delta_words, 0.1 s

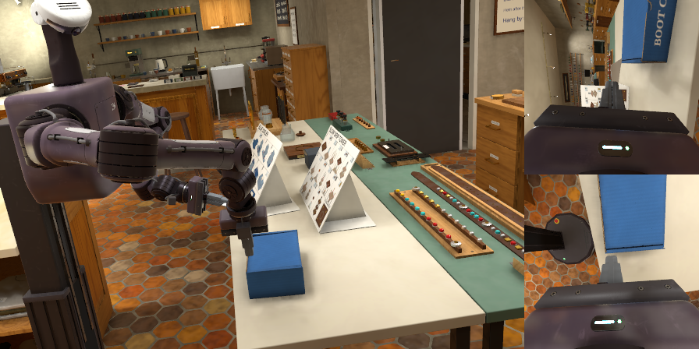R -93 539 1095, 0 95 30, 100 0 -1, 0. L -167 516 1390, 94 23 -26, -22 97 7, 0. Base. Camera 687, -3 30 95, 99 11 0

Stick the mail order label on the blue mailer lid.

R right 24 down 3 away 13 tipnear 1 open 1 L right 25 down 7 near 49 ccw 4 tipright 1 B500500500
